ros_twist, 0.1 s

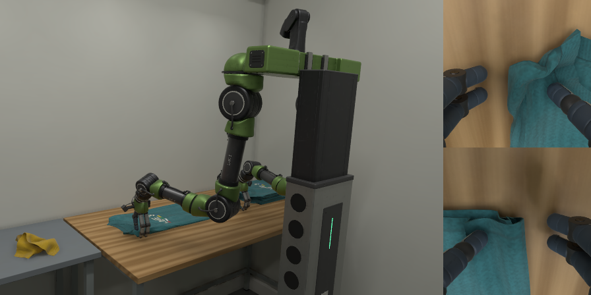R 526 -266 825, 0 0 -100, -99 -11 0, 57, tips 0 -37 146, 12 36 146, -12 36 147. L 517 344 827, 1 0 -100, 99 -13 1, 57, tips 0 38 145, 12 -36 147, -12 -36 147. Base. Camera -807 1124 1449, 72 -67 -16, -67 -74 5

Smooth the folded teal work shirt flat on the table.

right_twist: {linear: {x: -0.018, y: 0.001, z: -0.004}, angular: {x: 0.00, y: 0.00, z: 0.00}}
right_gripper: {position: 0.056}
right_thumb: {thumb_x: 0.000, thumb_y: 0.000, thumb_z: 0.000}
right_index: {index_x: 0.000, index_y: 0.000, index_z: 0.000}
right_middle: {middle_x: 0.000, middle_y: 0.000, middle_z: 0.000}
left_twist: {linear: {x: -0.008, y: -0.002, z: -0.002}, angular: {x: 0.00, y: 0.00, z: 0.00}}
left_gripper: {position: 0.056}
left_thumb: {thumb_x: 0.000, thumb_y: 0.000, thumb_z: 0.000}
left_index: {index_x: 0.000, index_y: 0.000, index_z: 0.000}
left_middle: {middle_x: 0.000, middle_y: 0.000, middle_z: 0.000}
cmd_vel: {linear: {x: 0.000, y: 0.000}, angular: {z: 0.00}}
